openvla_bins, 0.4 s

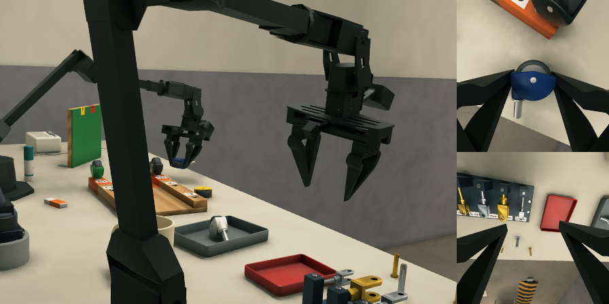R 142 47 785, -6 95 30, -70 -25 67, 66. L -140 33 1586, -19 98 -4, -84 -14 53, 46. Camera 1190, 5 -98 -18

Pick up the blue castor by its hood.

61 123 180 159 60 106 255 143 134 72 139 99 123 160
